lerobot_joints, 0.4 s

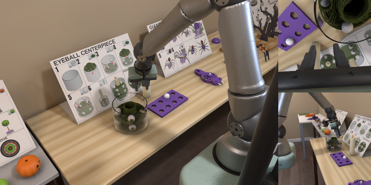R joints 3 15 15 123 -32 32 -113, 502 35 145, 29 -16 -94, 51 86 1, 35. Torso joints 508. Base. Camera -197 608 788, 63 -50 -60, -64 -76 -4
{"j1.pos": 3.3, "j2.pos": 15.3, "j3.pos": 15.0, "j4.pos": 122.7, "j5.pos": -31.9, "j6.pos": 31.5, "j7.pos": -112.9, "grip.pos": 32, "t1.pos": 508.2, "forward.pos": 0.0, "left.pos": 0.0, "turn_left.pos": 0.0}

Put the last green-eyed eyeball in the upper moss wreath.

{"j1.pos": 0.7, "j2.pos": 14.1, "j3.pos": -0.3, "j4.pos": 133.2, "j5.pos": -57.6, "j6.pos": 14.5, "j7.pos": -98.3, "grip.pos": 32, "t1.pos": 508.2, "forward.pos": 0.0, "left.pos": 0.1, "turn_left.pos": 0.0}
